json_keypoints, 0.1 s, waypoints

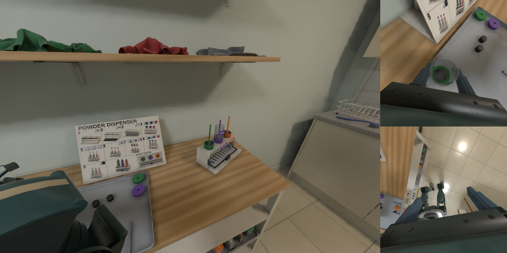R 404 -255 497, 0 0 -100, 0 -100 0, 110. L 51 729 78, 64 -11 -76, -17 -99 0, 57. Base. Head 34 27. Camera 105 52 555, 74 50 -45, 56 -83 0
{"right": {"points": [404.0, -255.0, 616.9, 404.0, -190.0, 496.9, 403.9, -320.0, 496.9]}, "left": {"points": [-26.0, 742.6, 169.6, 44.3, 691.2, 78.4, 57.4, 767.2, 78.3]}, "base": [0.0, 0.0, 0.000], "head": [0.597, 0.466]}

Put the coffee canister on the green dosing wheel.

{"right": {"points": [404.2, -254.6, 617.1, 404.2, -189.6, 497.2, 404.2, -319.6, 497.1]}, "left": {"points": [-26.5, 742.2, 195.9, 44.2, 693.1, 104.8, 56.5, 764.4, 104.7]}, "base": [0.2, -0.1, 0.000], "head": [0.592, 0.466]}
